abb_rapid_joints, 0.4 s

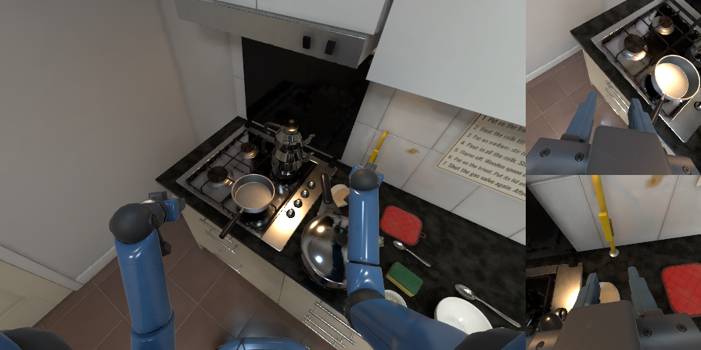R joints 9 15 98 -22 -64 25, 660 -380 265, 67 -44 -60, -55 -84 1, 42. L joints 7 -3 145 1 -100 -1, 470 259 348, 67 6 -74, 10 -100 0, 46. Torso joints 839. Base. Head 0 50. Camera 108 0 911, 64 0 -77, 0 -100 0
T_ROB_R: MoveAbsJ [8.8,14.8,97.7,-21.8,-63.9,24.9], vmax, fine, tool0;
T_ROB_R: g_MoveTo 41.8;
T_ROB_L: MoveAbsJ [6.9,-3.3,144.7,0.9,-99.5,-0.8], vmax, fine, tool0;
T_ROB_L: g_MoveTo 46.1;
Set_torso [839.2];
Set_base [0.0,0.0,0.0];
Set_head [0.1,50.0];

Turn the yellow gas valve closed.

T_ROB_R: MoveAbsJ [11.4,26.8,75.5,-26.5,-49.0,30.7], vmax, fine, tool0;
Set_base [0.0,0.1,0.0];
Set_head [0.2,49.9];
